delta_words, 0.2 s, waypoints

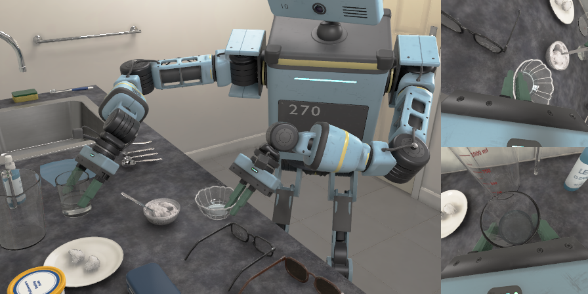R -361 571 963, -52 69 -50, -69 1 72, 75. L 25 578 917, -57 76 -31, -75 -34 56, 7. Camera 613, 0 41 91, 100 0 0

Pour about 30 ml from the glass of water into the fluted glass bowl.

R up 1 tipaway 0 close 15 L right 0 tipaway 0 close 7
